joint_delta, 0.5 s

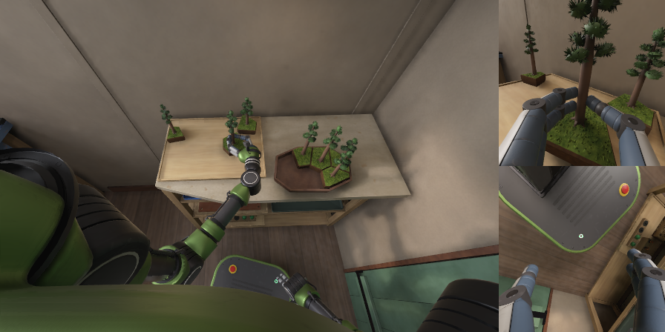R joints -52 -27 72 1 -74 2, 116 -173 527, 13 16 -98, 63 75 20, 126, tips 0 -75 146, 12 74 147, -12 74 147. L joints -22 -4 94 96 32 -2, 607 214 947, 64 77 -7, 77 -64 0, 10, tips 0 14 144, 12 -12 146, -12 -14 147. Torso joints 636. Camera 97 16 1626, 50 12 -86, 24 -97 0

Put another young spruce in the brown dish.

R499500500500500501500t500500500i500500500m500500500 L489454618620474358490t500487494i500512495m500514494
